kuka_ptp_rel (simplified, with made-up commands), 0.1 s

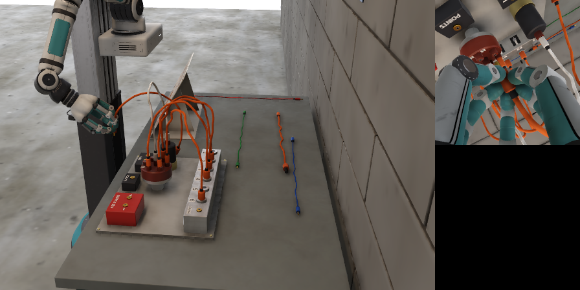R joints 100 58 84 49 70 -143, 138 -554 197, 75 15 -64, 63 12 77, 17, tips 0 -17 144, 12 -2 146, 10 12 145, -9 13 145, -13 -2 146. Torso joints 867. Base. Camera 635 -2005 832, -9 90 -42, 100 10 0

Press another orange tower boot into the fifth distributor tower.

PTP_REL {A1 -1.80, A2 1.78, A3 -1.97, A4 1.11, A5 -0.75, A6 0.89}
GRIP(1.4)
SET_ring({ring_x -0.7, ring_y -0.5, ring_z -0.9})
